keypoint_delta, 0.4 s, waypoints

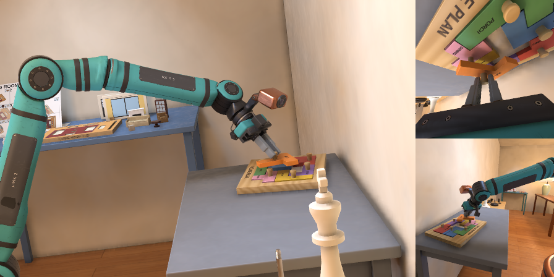R 132 460 1880, 52 75 -41, 63 0 78, 16. Camera 551, -3 20 98, 99 14 0

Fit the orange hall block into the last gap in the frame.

R546505563463500482453500446
